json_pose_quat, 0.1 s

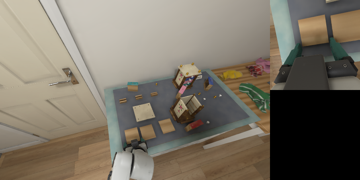R 627 152 35, 50 0 -87, 0 -100 0, 85. Base. Camera 514 176 680, 58 -15 -80, -26 -97 0
{"arm": {"position": [0.627, 0.152, 0.035], "rotation": [0.001, 0.966, 0.001, 0.260], "gripper": 0.085}, "base": [0.000, 0.000, 0.000]}

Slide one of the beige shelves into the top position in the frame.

{"arm": {"position": [0.627, 0.152, 0.032], "rotation": [0.000, 0.966, 0.000, 0.260], "gripper": 0.045}}
